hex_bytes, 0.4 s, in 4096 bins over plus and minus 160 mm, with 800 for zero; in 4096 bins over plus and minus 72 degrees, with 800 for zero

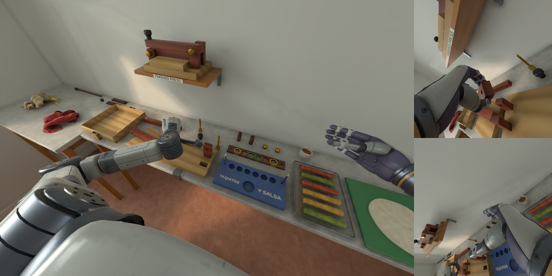R 351 267 273, -76 9 65, 65 27 72, 96, tips 15 -12 123, 21 106 124, 4 106 125, -13 107 122, -28 104 102. L -159 454 496, -28 81 52, -3 53 -84, 34, tips 14 -22 124, 24 -71 125, 6 -71 126, -10 -43 56, -22 -42 51. Base. Head 26 46. Camera 635, 0 71 70, 100 0 0

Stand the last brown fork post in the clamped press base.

80080080080080080000080080080080080080080080080080080080080080080093E8CC6D682A91669DCDD800800800800800800800800800800800800800800800800800800800800
